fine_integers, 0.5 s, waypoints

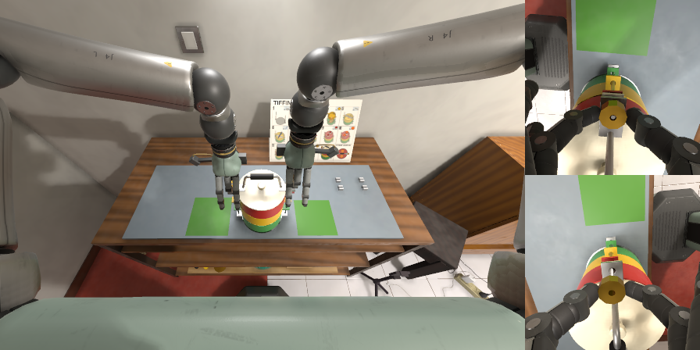R 458 -95 263, -1 0 -100, -100 0 1, 22, tips 0 -21 145, 23 87 141, 0 18 146, -23 89 140. L 457 96 232, -1 1 -100, 100 0 -1, 21, tips 0 21 145, 23 -78 145, 0 -18 146, -23 -78 145. Base. Head 0 52. Camera 131 0 697, 61 0 -79, 0 -100 0
45755,-9455,26286,22104,-22198,-121,2213,0,-2149,14466,2303,8731,14117,0,1833,14624,-2303,8886,14013,45712,9628,23168,-22113,-22187,-16,2129,0,2092,14495,2303,-7772,14506,0,-1807,14645,-2303,-7805,14524,0,0,0,-14,9072

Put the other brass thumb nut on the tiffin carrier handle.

45805,-9420,25156,22084,-22184,-84,763,0,-1580,14321,2303,8836,14076,0,954,14316,-2303,8909,14030,45714,9636,23181,-22117,-22180,-30,661,0,1361,14226,2303,-7780,14500,0,-744,14263,-2303,-7795,14532,-5,-1,-4,6,9074
